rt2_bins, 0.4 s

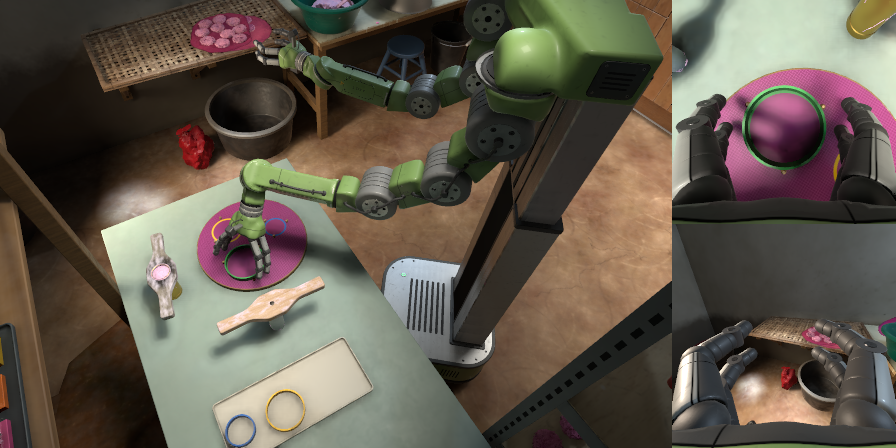R 708 -412 281, 86 -52 0, -52 -86 0, 69, tips 18 -43 147, 18 43 146, -18 42 146, -18 -42 146. L 627 264 49, 17 47 -87, 94 -35 0, 126, tips 18 72 147, 18 -73 147, -18 -73 147, -18 73 147. Base. Camera 264 848 1071, 10 -59 -80, -98 -17 0

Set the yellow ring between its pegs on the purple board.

0 128 128 128 128 128 128 113 128 128 128 128 128 128 128 128 128 128 128 128 118 146 179 130 128 129 7 128 127 128 128 129 128 128 129 128 128 125 128 128 128 128
